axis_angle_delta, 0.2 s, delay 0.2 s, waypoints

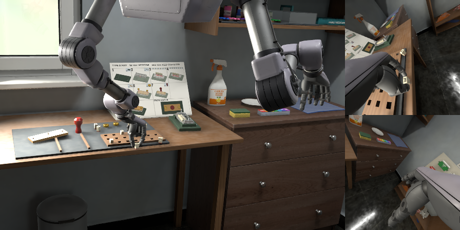R 385 -348 1072, 0 0 -100, 100 0 0, 96, tips 15 -12 123, 26 105 124, 5 106 125, -16 106 122, -40 102 103. L 155 248 827, 0 0 -100, -100 8 0, 9, tips 15 -29 125, 22 -62 126, 5 -43 74, -11 -40 66, -27 -38 59. Base. Camera -994 -750 1413, 78 56 -29, 60 -80 6

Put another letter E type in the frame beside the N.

right position: 0.0 0.0 0.0; thumb: 0.0 0.0 0.0
left position: 0.1 0.0 0.1; gripper: 0.0; thumb: 0.0 -0.8 -0.2; index: -0.1 0.7 -0.2; middle: 0.0 0.0 0.0; ring: 0.0 0.0 -0.1; little: 0.0 0.0 0.0
base: 0.0 0.0 0.0
